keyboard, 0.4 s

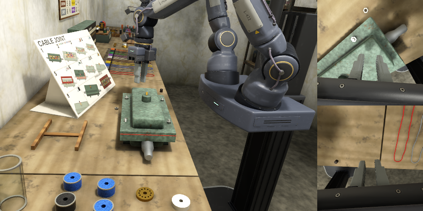R -62 208 1366, 0 100 0, -23 0 97, 18. L -44 282 931, -2 100 -8, 61 8 79, 23. Base. Camera 427, 4 38 92, 100 -9 0

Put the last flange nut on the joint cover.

L> a64 f23 w22 i4 q27
